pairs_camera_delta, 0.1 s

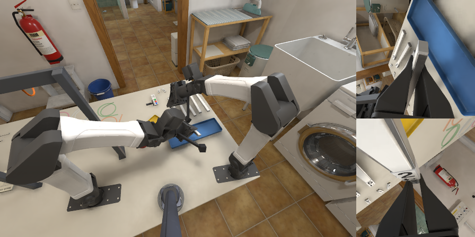R -45 -64 700, -74 15 66, -65 7 -75, 11. L 75 50 618, 53 -16 83, -43 79 42, 9. Camera 638, 0 -61 -79

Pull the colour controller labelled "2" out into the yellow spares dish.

R: position x=-1 y=-1 z=+1 rotation rx=+0.0 ry=+0.1 rz=+0.1 grip=-4 | L: position x=+1 y=+1 z=-1 rotation rx=-0.1 ry=+0.0 rz=+0.1 grip=-9
